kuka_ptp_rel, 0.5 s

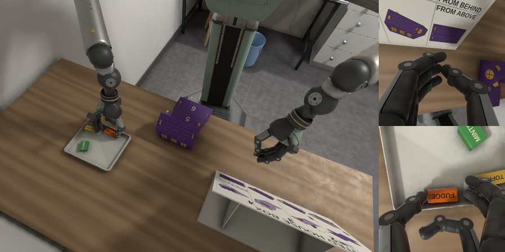R joints 93 52 -122 93 -44 -18 -131, 625 -356 824, 40 -6 -91, -17 -98 -2, 59, tips 0 -34 145, 23 44 147, 0 43 147, -23 -21 98. L joints 104 53 -114 107 -45 -2 -132, 612 199 958, 38 -33 -86, -15 -94 30, 0, tips 0 8 145, 23 -2 146, 0 -7 148, -23 -5 146. Torso joints 742. Camera 942 29 1577, -50 -10 -86, -28 96 5

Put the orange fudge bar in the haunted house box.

R: GRIP(46.8)
R: SET_index({index_x 0.0, index_y -12.6, index_z 0.1})
R: SET_middle({middle_x 0.0, middle_y -12.9, middle_z 1.6})
L: GRIP(0.5)
